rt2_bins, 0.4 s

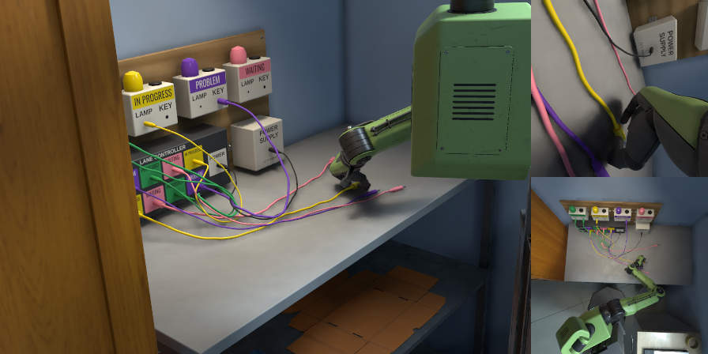R 281 -547 825, -37 -52 -77, 81 -59 0, 13, tips 17 27 106, 17 67 108, 6 43 75, -10 40 66. Base. Camera 98 1000 1455, 25 -90 -36, -97 -24 -6

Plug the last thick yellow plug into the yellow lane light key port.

0 128 128 126 129 128 128 218 128 128 128 128 128 128 128 128 128 128 128 128 128 128 128
